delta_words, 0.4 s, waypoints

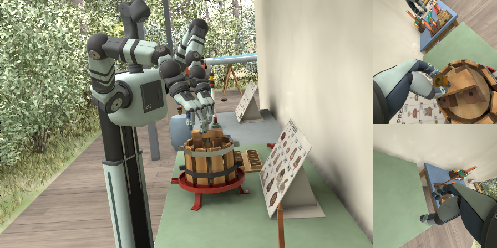R 1 299 1137, 1 100 0, 55 0 -83, 53, tips 13 6 104, 20 72 105, 6 72 105, -8 34 55. L 42 361 1487, 0 100 -1, -29 1 96, 29, tips 13 -16 104, 21 -57 105, 6 -58 105, -8 -36 47. Base. Camera 686, -2 24 97, 99 10 0

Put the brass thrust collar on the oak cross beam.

R right 0 tipaway 0 open 1t500499500i500501500m500499500r500500500 L down 29 away 1 tipaway 0 close 15t501480495i499509498m500511496r500500500 B500500500
